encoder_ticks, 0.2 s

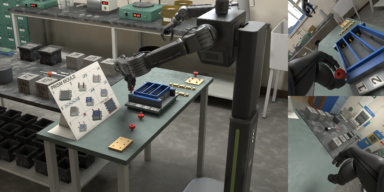R joints 78 79 -84 98 84 -48 5, 532 -404 1081, -1 0 -100, 97 26 -1, 27, tips 12 19 105, 20 59 105, 5 60 105, -8 34 55, -18 33 50. L joints 64 38 -86 83 99 -47 -49, 523 91 930, 2 0 -100, -14 99 -1, 31, tips 15 -17 105, 20 -61 105, 4 -60 105, -8 -36 47, -18 -35 43. Torso joints 841. Base. Camera -556 1891 1815, 44 -80 -41, -88 -48 -1
2940,2947,1094,3158,3009,1497,2102,27,12,19,105,20,59,105,5,60,105,-8,34,55,-18,33,50,2777,2478,1068,2992,3169,1518,1487,31,15,-17,105,20,-61,105,4,-60,105,-8,-36,47,-18,-35,43,841,0,0,2048

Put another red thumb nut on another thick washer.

2939,2946,1093,3158,3008,1497,2102,27,12,19,105,20,59,105,5,60,105,-8,34,55,-18,33,49,2804,2488,1055,3010,3181,1514,1501,44,13,-11,105,20,-68,105,5,-67,105,-8,-34,52,-18,-34,46,841,0,0,2048
